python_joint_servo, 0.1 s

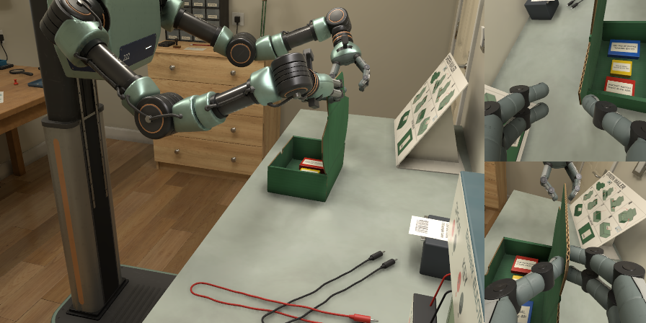R joints 49 12 68 74 -93 7, 679 -130 271, 24 88 -40, 94 -10 33, 0, tips 0 -8 143, 12 9 145, -12 5 145. L joints 57 9 55 51 -93 8, 724 156 222, 28 -70 -66, -96 -14 -25, 34, tips 0 26 145, 12 -25 147, -12 -25 146. Torso joints 732. Base. Camera 774 -1270 601, -24 88 -41, 97 26 0
right.servo_j([0.858, 0.215, 1.184, 1.285, -1.617, 0.124])
right.gripper.move(0.000)
right.move_thumb(0.000, -0.008, 0.143)
right.move_index(0.012, 0.009, 0.145)
right.move_middle(-0.012, 0.005, 0.145)
left.servo_j([0.998, 0.156, 0.965, 0.898, -1.628, 0.134])
left.gripper.move(0.034)
left.move_thumb(0.000, 0.026, 0.145)
left.move_index(0.012, -0.025, 0.147)
left.move_middle(-0.012, -0.025, 0.146)
torso.move(0.732)
base.move(0.000, 0.000, 0.000)

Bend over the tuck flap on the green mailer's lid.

right.servo_j([0.716, 0.239, 1.369, 1.321, -1.483, -0.081])
right.move_thumb(0.000, 0.011, 0.132)
right.move_index(0.012, -0.009, 0.137)
right.move_middle(-0.012, -0.010, 0.137)
left.servo_j([1.001, 0.155, 0.959, 0.896, -1.625, 0.131])
left.move_thumb(0.000, 0.026, 0.146)
left.move_index(0.012, -0.024, 0.147)
